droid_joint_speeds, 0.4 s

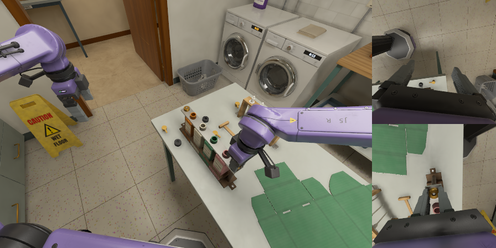R joints 130 40 52 128 87 77 -168, 375 -126 154, 0 0 -100, -65 76 0, 24. L joints 153 69 34 103 -35 -110 -11, 464 401 257, 0 0 -100, 94 33 0, 94. Torso joints 800. Base. Camera 125 10 650, 62 8 -78, 13 -99 0

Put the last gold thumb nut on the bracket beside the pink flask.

[-0.02, 0.02, 0.03, 0.00, -0.03, 0.03, 1.75, 1.00, 0.00, 0.00, 0.00, 0.00, 0.00, 0.00, 0.00, 0.00, 0.000, 0.000, 0.000, 0.000]
